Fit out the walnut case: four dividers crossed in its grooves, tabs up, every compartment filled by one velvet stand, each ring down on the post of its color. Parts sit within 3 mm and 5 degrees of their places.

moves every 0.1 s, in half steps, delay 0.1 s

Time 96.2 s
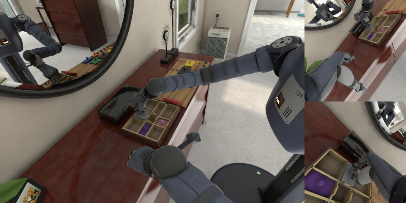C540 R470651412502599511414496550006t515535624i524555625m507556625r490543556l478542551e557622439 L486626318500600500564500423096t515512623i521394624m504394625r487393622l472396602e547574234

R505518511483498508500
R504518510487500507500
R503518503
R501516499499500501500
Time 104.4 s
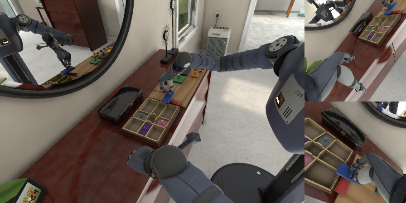C540 R504644436511599495413511548006t515534624i524555625m507556626r490543556l478541551e583625466 L486626318500600500564500423096t515512623i521394624m504394625r487393622l472396602e547574234

R445502439
R460502455499500499500
R475502471
R488500487
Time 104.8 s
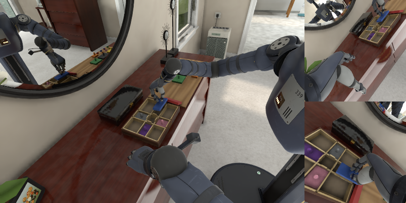C540 R494645425512599494413514548006t515534624i524555625m507556626r490543556l478541551e572625457 L486626318500600500564500423096t515512623i521394624m504394625r487393622l472396602e547574234

Ri499497499
R500500500
hold
hold
R501502499503500500500
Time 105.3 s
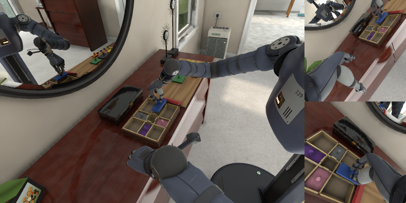C540 R494645425512599494413513548006t515534624i524555625m507556626r490543556l478541551e572625457 L486626318500600500564500423096t515512623i521394624m504394625r487393622l472396602e547574234

R500502497507500502500
R499504499
R500506500
R501510501
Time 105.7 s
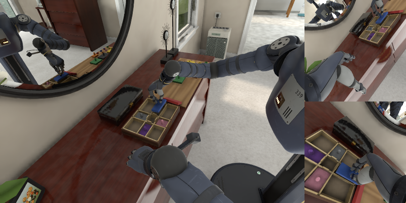C540 R494646425511599497413511548006t515534624i524555625m507556626r490543556l478541551e572625456 L486626318500600500564500423096t515512623i521394624m504394625r487393622l472396602e547574234

R500510500
R499510496
R497508494
R499510496
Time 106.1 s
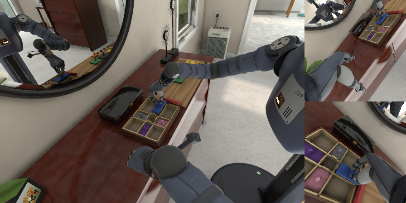C540 R494648424511599497413511548006t515534624i524555625m507556626r490543556l478541551e572626456 L486626318500600500564500423096t515512623i521394624m504394625r487393622l472396602e547574234

R500514500
R500512503
R496508504
R500508500504500507500
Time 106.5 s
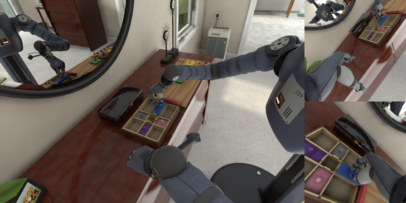C540 R493650425511599497413511548006t515534624i524555625m507556626r490543556l478541551e573627456 L486626318500600500564500423096t515512623i521394624m504394625r487393622l472396602e547574234

R507512496508500514500
R510518496509502516500e524510514
R509522497507500513500e521510511
R504520499503500509500
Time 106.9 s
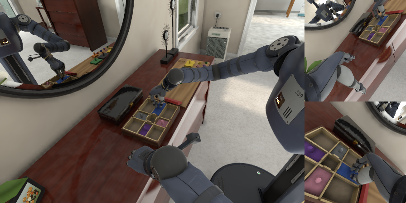C540 R494653424502600503413501549006t515534624i524555625m507556626r490543556l478541551e577629458 L486626318500600500564500423096t515512623i521394624m504394625r487393622l472396602e547574234

R503518500
R501510499500500500500
hold
R500500500
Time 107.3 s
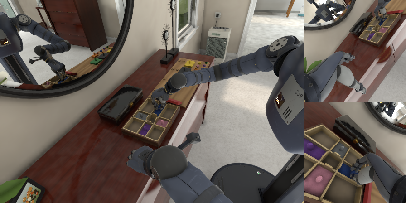C540 R494656424500600503413498549006t515534624i524555625m507556626r490543556l478541551e578631458 L486625318500600500564500423096t515512623i521394624m504394625r487393622l472396602e547574234

hold
Rt500507498i500497499m500496498
Rt500503499i500499499m500499499
Rt500499500i500501500m500501500
R500498500t500498500i499502500m500502500
R500494500t500497500i500503500m500503500
R500484500t500496500i500504500m500504500
R501472501t500495500i500509500m500509500r500498504l501498502
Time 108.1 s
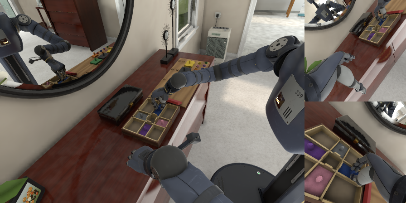C540 R494656424500600503413498549012t515531624i524558625m507559626r490543556l478541551e578630458 L486626318500600500564500423096t515512623i521394624m504394625r487393622l472396602e547574234

R510458507501500499500t500498500i500507500m500506500r500499504l501498506
R524450516504500496500r500497504
R544462533509498495500r500499505
R561478547512498492500r500499505l500500502
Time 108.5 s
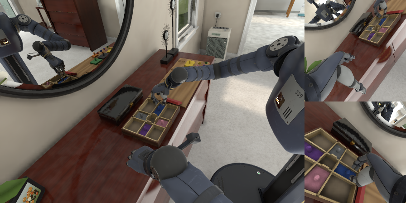C540 R498647427501600505413499549022t515528624i524565625m507565626r490540561l479539556e579627461 L486626318500600500564500423096t515512623i521394624m504394625r487393622l472396602e547574234

R562490549512498492500r500501503l500500502
R552496541509498492500r500500502
R539500530507500493500r500500501l501500501
R525500518504500496500
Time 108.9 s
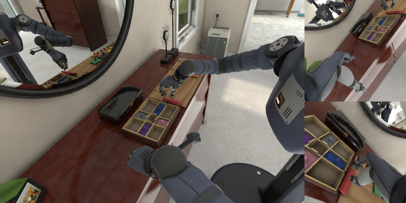C540 R510645437507599513412499547022t515528624i524566625m507565626r490540566l478539559e587624469 L486625318500600500564500423096t515512623i521394624m504394625r487393622l472396602e547574234

R512500507l500500501
R504500504501500499500
hold
hold
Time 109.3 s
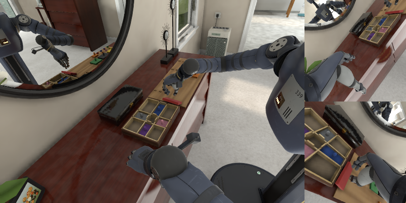C540 R513645438508599515412500547022t515528624i524566625m507565626r490540566l478539560e588624470 L486626318500600500564500423096t515512623i521394624m504394625r487393622l472396602e547574234

hold
Rt500494501i500509501m500503500r500500501
Rt499474501i500524500m500519500r499501513l501499504
Rt500453494i499548491m499537497r498519538l500505527
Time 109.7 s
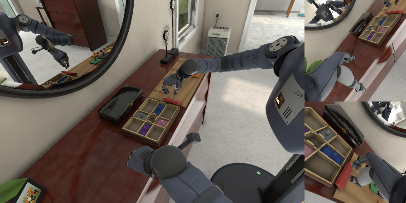C540 R513645438508599515412500547040t514519626i524576626m507572626r490540570l479539561e588624470 L486626318500600500564500423096t515512623i521394624m504394625r487393622l472396602e547574234

Rt499449485i498551483m498550488r495562545l495536544
Rt500462482i497534485m497542485r499580525l489576525
Rt498481487i498517489m498524488r500564501l491578495
Rt501493494m499512492r501533489l497544483
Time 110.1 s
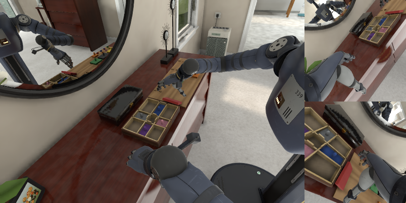C540 R513645438508599515412500547096t514466609i521627610m504625612r487617612l469609598e588624470 L486626318500600500564500423096t515512623i521394624m504394625r487393622l472396602e547574234

Rt501497497r500514492l502511490
Rt502502502i500496503m500496503r500498502l503496504
R500502500499500501500t501511508i500488510m500488510r500489509l503491508e504494504
R500506500496502501500t500512509i500488510m500488510l501491508
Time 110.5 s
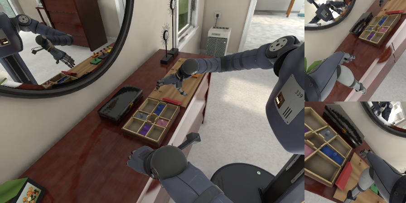C540 R513645438508599515412500547096t515468611i521625612m504624614r487623610l471616593e588624470 L486625318500600500564500423096t515512623i521394624m504394625r487393622l472396602e547574234

R501508501494504503500t500511507i500487509m500488508r500489508l501496504
R501512501493504504500i500493504m500494504r500496503l500498502
R500512503491502505500t500504502i500496502m500496502r500496503
R500512500490502504500t500504502
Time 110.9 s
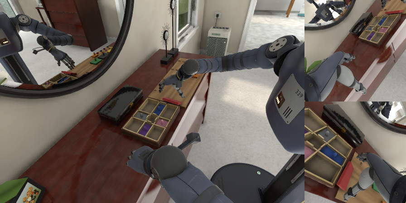C540 R513647438505599509413500549096t515479618i521613620m504613622r487615617l472610598e591625471 L486626318500600500564500423096t515512623i521394624m504394625r487393622l472396602e547574234

R501512501493504504500t500498500i500497502m500498501
R501514501493504504500t500494496i500499500m500499500
R500512503493504504500t500499500i500501500
R501512501493504504500t501504502i500501500m500501500
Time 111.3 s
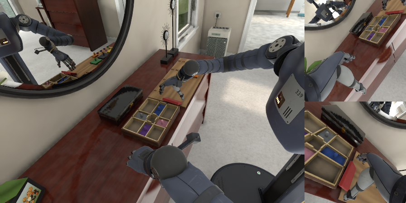C540 R513650439503600503414501552096t515477617i521612621m504612622r487613619l472610598e594626471 L486626318500600500564500423096t515512623i521394624m504394625r487393622l472396602e547574234

R500510500494502503500t500505502
R500508500496502501500t500503501i500499500
hold
R500502500499500501500
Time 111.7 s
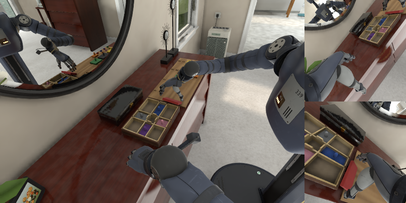C540 R513652439502600500415501553096t515482620i521611621m504613622r487613619l472610598e596627471 L486626318500600500564500423096t515512623i521394624m504394625r487393622l472396602e547574234

hold
hold
R501512499
R501524499
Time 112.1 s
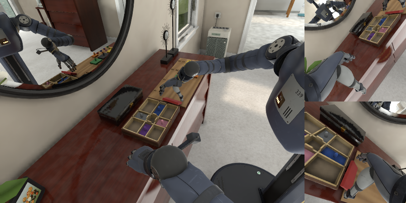C540 R513653438501600500415501553096t515482620i521612621m504613622r487613619l472610598e596627471 L486626318500600500564500423096t515512623i521394624m504394625r487393622l472396602e547574234

R501530499
R500526500
R500516500
hold
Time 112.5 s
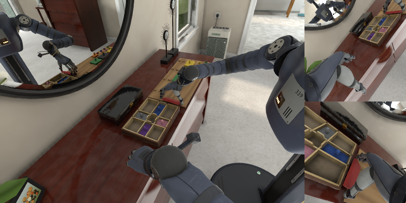C540 R513658438501600500415501553096t515482620i521612621m504613622r487613619l472610598e598629471 L486626318500600500564500423096t515512623i521394624m504394625r487393622l472396602e547574234

R501500499
Rt500504502i500497502m500495502r500495503l500492505
Rt500511505i500490505m500488503r500488503
Rt500506502i500497501m500499500r500494502l500496503
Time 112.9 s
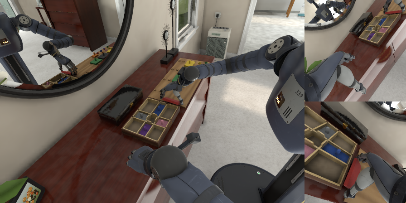C540 R513658438501600500415501553096t515486622i521608623m504607624r487607621l472604602e598629471 L486626318500600500564500423096t515512623i521394624m504394625r487393622l472396602e547574234

Rt500505501i500498500m500500501r500497501l500499501
Rt500504500i500498500
Rt500508502i500498500m500497501r500498500l500498501
Rt500510504i500497501m500496501r500498500
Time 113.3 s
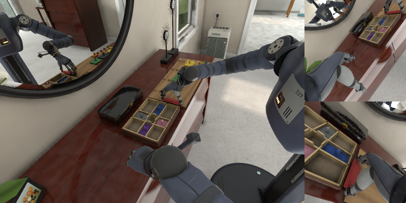C540 R513658438501600500415501553096t515488622i521606624m504607625r487604622l472602603e598629471 L486626318500600500564500423096t515512623i521394624m504394625r487393622l472396602e547574234

Rt501511504r500498500
Rt501514504i500495502m500497501r500498500l500499501
Rt501516504i500495502m500497501r500498500l501498501
Rt501514503i500494502m500497500r500498500
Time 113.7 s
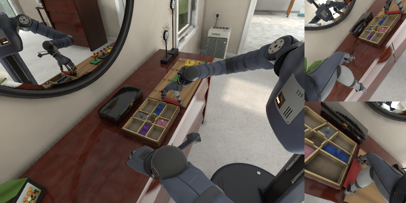C540 R513658438501600500415501553096t515489623i521606624m504603626r488601622l472600605e598629471 L486625318500600500564500423096t515512623i521394624m504394625r487393622l472396602e547574234

R499500501t501514503i499493502
R499490501
R500478500t501515503i500492502m500497500
R501470504496498501500t501517503i500488503m500493500r500498500l500498501
R504468510490496504500t501518504m500492501
